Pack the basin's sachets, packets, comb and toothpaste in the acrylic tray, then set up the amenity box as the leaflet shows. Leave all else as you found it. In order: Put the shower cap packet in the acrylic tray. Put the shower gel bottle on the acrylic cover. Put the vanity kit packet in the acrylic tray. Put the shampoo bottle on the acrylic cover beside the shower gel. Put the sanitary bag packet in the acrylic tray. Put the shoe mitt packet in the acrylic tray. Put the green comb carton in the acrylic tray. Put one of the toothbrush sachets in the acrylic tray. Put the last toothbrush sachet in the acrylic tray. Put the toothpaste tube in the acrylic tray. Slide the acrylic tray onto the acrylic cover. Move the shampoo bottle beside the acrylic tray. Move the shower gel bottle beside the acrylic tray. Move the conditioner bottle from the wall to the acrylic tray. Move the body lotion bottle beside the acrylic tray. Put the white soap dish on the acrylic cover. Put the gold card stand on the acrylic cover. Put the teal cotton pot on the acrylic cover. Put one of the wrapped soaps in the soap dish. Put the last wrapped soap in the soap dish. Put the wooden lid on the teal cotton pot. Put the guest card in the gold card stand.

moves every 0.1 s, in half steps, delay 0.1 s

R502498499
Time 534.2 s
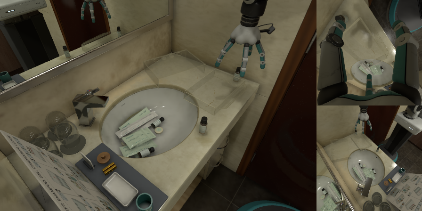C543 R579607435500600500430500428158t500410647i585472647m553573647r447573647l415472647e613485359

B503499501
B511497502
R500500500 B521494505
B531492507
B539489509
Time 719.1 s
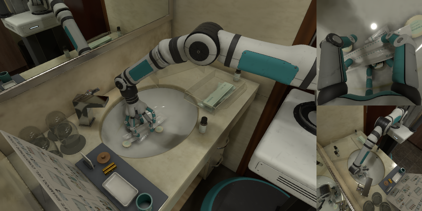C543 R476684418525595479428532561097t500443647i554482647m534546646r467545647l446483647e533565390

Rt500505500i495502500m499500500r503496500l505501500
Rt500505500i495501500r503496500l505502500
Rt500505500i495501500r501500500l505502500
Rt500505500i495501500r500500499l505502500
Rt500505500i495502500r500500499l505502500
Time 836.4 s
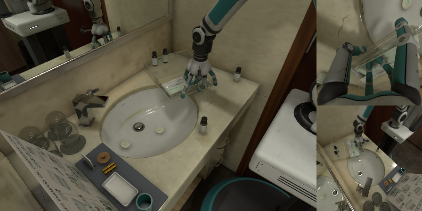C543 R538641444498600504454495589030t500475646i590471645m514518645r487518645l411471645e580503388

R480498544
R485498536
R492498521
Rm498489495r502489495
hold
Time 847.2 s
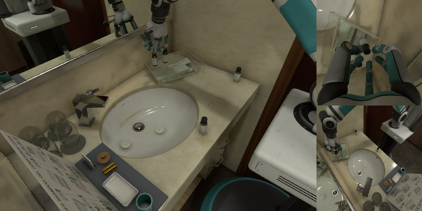C543 R492616483483596523499476597034t500473646i523493646m514520646r486520646l476492646e566518398

R504522499t500500501l499500501
R502506499t500499501r498503501
Rt500501500
hold
Rt500501500i499500500m499499500l501500500
Rt500505500i495501500m497496500r503497500l504501500
Rt500505500i495502500r503496500l505501500
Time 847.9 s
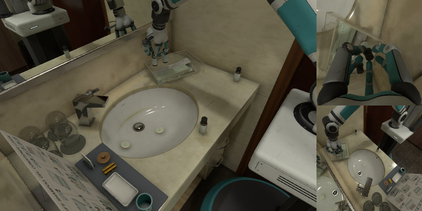C543 R492619483483596523499476597036t500474647i525492647m515521647r485521647l476492647e565518398

Rt500506500i495502500m497495500r503496500l505502500
Rt500505500i494502500m497495500r503496500l505502500
Rt500505500i494502500m497495500r503496500l505502500
Rt500506500i494502500m496495500r503496500l505502500
Rt500501499i496501499m499499499r503495499l501500499
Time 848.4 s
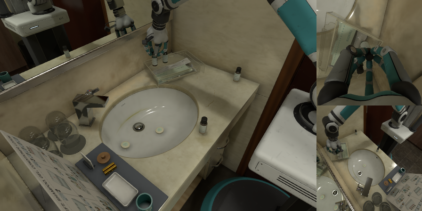C543 R492619483483596523499476597022t500482647i517495647m511515647r489516647l482495647e565518398

Rt500502499m498497498r501499499l503500499
Rt500506497i491503495m494492495r504494496l509502496
Rt500511495i486505492m491487492r507490493l514504492
Rt500513493i483506489m489485490r510487491l517506490
Ri483505490m490485491
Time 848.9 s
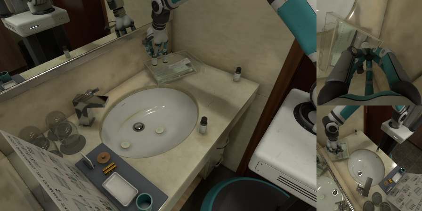C543 R492619483483596523499476597017t500483647i515495647m509514647r490513646l484495647e565519398

Rm491486491r509489492l516505491
Rt500511494
hold
hold
R502478499500498500500
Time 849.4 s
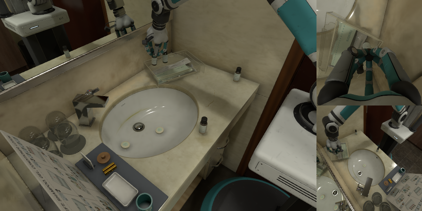C543 R492619483483596523499476597016t500484647i515496647m509513647r490513646l484496647e565519398

R503460503500492500500
R506454527500474500500
R507466552498456501500
R507492565498450501500
R505514559500454500500
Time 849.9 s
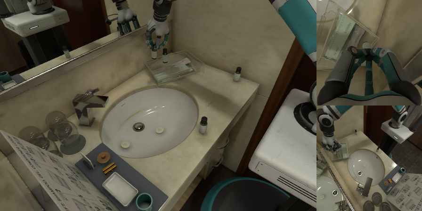C543 R492611490478596518477477594016t500484647i515495647m509513647r490513646l484495647e567523404

R504526534500470500500
R503526512501486502500i483504491m492485491r510490493
R502516499
hold
hold
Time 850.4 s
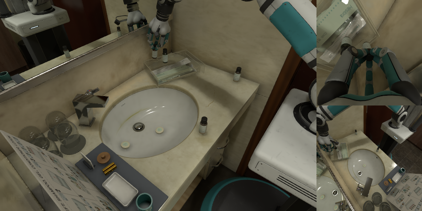C543 R493617496475596513459477588016t500484647i515495647m510513647r491513646l484496647e566528408

R502498499
Ri484506490m489487491r508488493l516503491
hold
Ri484508490r507488493l516502491
hold
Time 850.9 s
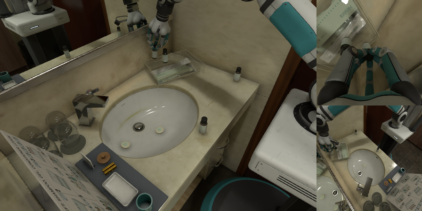C543 R493617496475596514460477588016t500484647i514494647m510512647r491514646l484496647e566528408

hold
hold
hold
hold
hold
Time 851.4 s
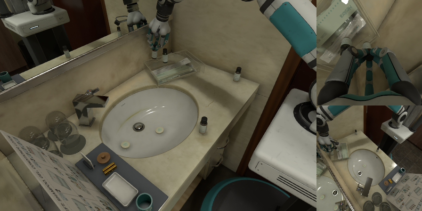C543 R493617496475596514460477588016t500484647i515495647m509513647r490513646l485494647e566528408

R505500496
R507502494i483505490m491486491r509489492l516505491
R508502493
R508502493
R508506493
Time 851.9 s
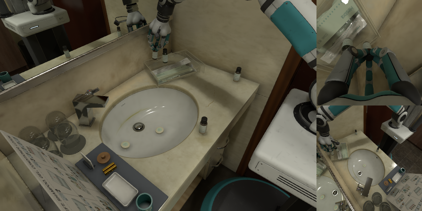C543 R493618496475596514460477588016t500484647i515495647m509513647r490513646l485495647e567527408

R508506493
R507508496
R504508499
R500508500
R500506500
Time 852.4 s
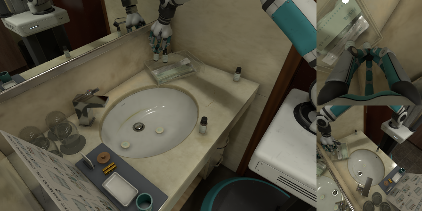C543 R495620495474596514460476588016t500484647i515495647m509513647r490513646l484495647e567527408

hold
hold
R499518498
R500532500m492485491r509489492l516506491
R500544500
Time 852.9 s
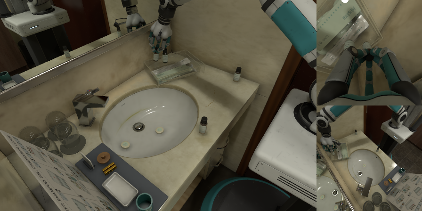C543 R494621495474596514460476588016t500485646i515496647m510513647r490513646l485495647e567527408

R499556498m489485489r509487491l515504491
R500562494
R501564489
R496536499t500508496i484503492m490484491r509486492l515503492
R500506500
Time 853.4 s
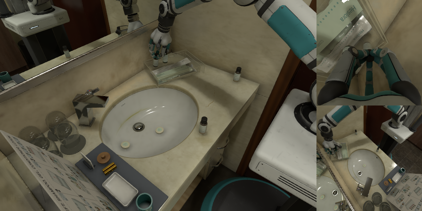C543 R494631496475596513460477589017t500486645i514497646m510515647r490515646l485496646e565533410

Rt500510494i484505491m490487492r509489493
hold
R502498499
hold
Rt500508496i488503493m493490494r507492495l512504494
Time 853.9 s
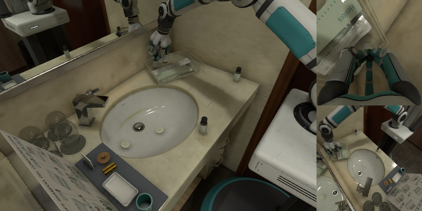C543 R493632496475596514460477588017t500486646i515497647m510515648r489514647l485496646e565533411

Rt500503499i496501498m498496498r502497499l504501498
Rt500499500i501500500m500501500r499500500l500499500
Rl499500500
Rt500499499m500500499r500501499
Ri501500499m501500499r500501499l499500499
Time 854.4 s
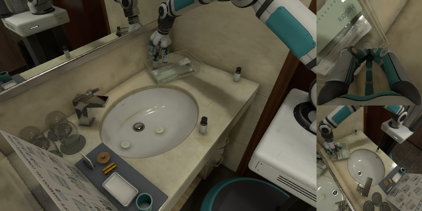C543 R493632496475596514460477589020t500484646i516497647m510516648r488515647l483495647e565533411

Rt500497499i503499499m502502499r499503499l498499499
Rt500494500i507497499m504505499r497505499l495498499
Ri506497500m503503499r497504500l495498500
Rt500496502i504497501r499502501l497498501
Rt500498501i501498501m500499500r500499501
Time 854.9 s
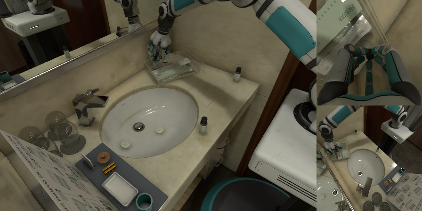C543 R493632496475596514460477588031t500478646i522494646m514520647r486520646l479494646e565533411

hold
Ri499500500
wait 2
R502474499t500497500i503499500m502502500r499502500l497499500
R506446498501498498500
R516416491507490488500
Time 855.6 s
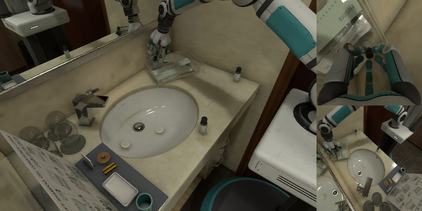C543 R494627496475596514459477588033t500475647i524492647m515520647r485520647l476492647e565531410

R528400481510482476500
R538396474512478469500
R544404472510478470500
R537426478506486477500
R527452486502492487500
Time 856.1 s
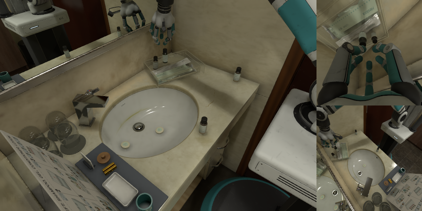C543 R502605491492598519441480578035t500474647i525492647m515521647r485521647l475492647e568519402

R514476492
hold
hold
hold
hold
R504524501
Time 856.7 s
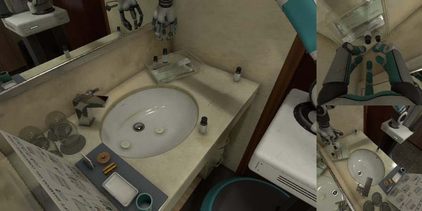C543 R505600490496598520439482577035t500474647i525492647m515521647r485521647l475492647e569516399

R506550500
R506570500
R506572500
R504560499
R504538499
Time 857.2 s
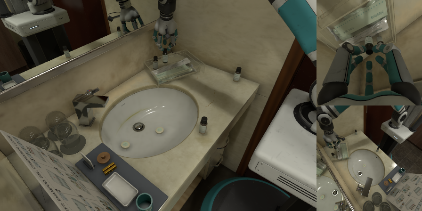C543 R506616490496598519439482577035t500474647i525492647m515521647r485521647l475492647e568519401

R502516499
hold
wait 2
Rt500503500i496501500m497497500r502497500l504502500
Rt500505500i495502500m496496500r503496500l505502500
Rt500505500i494502500m496495500r503496500l506502500
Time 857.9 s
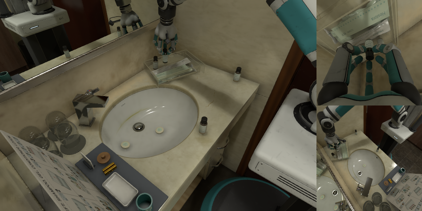C543 R506619490496598520439482577034t500475647i524492647m515520647r485520647l476492647e567521402

Rt500505500i494502500m497495500r503495500l506502500
Rt500505500i494502500m497495500r503495500l506502500
Rt500505500i494502499m497495499r504495499l506502499
Rt500505500i494502499m496495499r504495499l506502499
Rt500502498i495502497m497496497r503496497l505502497
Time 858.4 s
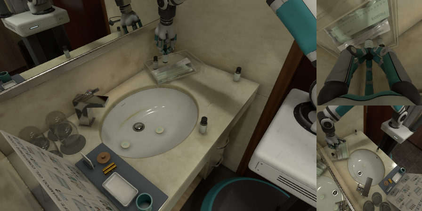C543 R506619490496598520439482577019t500482647i517495648m510514648r490514647l484495648e567521402

Rt500506496i489503494m493491494r506491494l511503494
Rt500510493i484505490m490486490r509487490l516505490
Rt500511494
hold
Rr508489493
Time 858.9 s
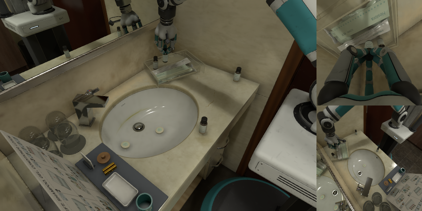C543 R506619490496598520439482577016t500483646i516495647m509513647r491512646l485495647e567521402

hold
hold
R501480498
R501464502
R499458523
